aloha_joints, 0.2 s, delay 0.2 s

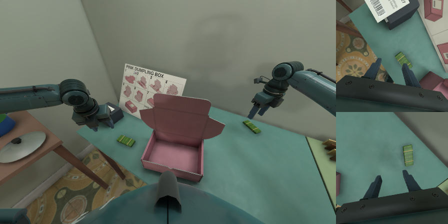R joints 71 61 -63 81 79 -100 -3, 499 -419 144, -1 0 -100, 36 -93 0, 58. L joints 108 63 -115 119 81 -75 72, 435 282 131, 21 6 -98, 25 -97 0, 58. Torso joints 376. Base. Head 0 42. Camera 113 0 510, 74 0 -67, 0 -100 0
[1.892, 1.097, -2.007, 2.079, 1.412, -1.301, 1.253, 0.52, 1.248, 1.057, -1.091, 1.421, 1.382, -1.745, -0.055, 0.53, 0.376, 0.000, 0.000, 0.000, -0.001, 0.735]

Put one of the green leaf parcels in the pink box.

[1.893, 1.097, -2.007, 2.081, 1.412, -1.302, 1.254, 0.52, 1.247, 1.059, -1.090, 1.423, 1.383, -1.744, -0.055, 0.53, 0.376, 0.003, 0.001, 0.007, -0.004, 0.734]
